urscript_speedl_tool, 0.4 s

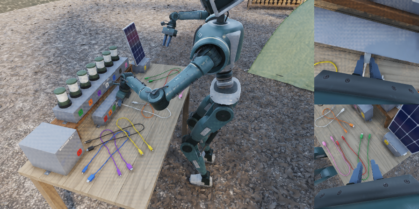R 40 585 1524, -32 88 -35, -74 0 68, 26. L -269 770 1039, -35 93 11, 31 1 95, 17. Base. Camera 813, -3 61 79, 100 5 0

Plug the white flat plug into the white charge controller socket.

speedl(in_tool([0.000, 0.000, 0.000, 0.00, 0.00, 0.00]), a=5) # right
rq_move(196) # right
speedl(in_tool([0.015, 0.001, 0.010, 0.00, 0.04, 0.00]), a=5) # left
rq_move(255) # left
set_base([0.000, 0.000, 0.001])
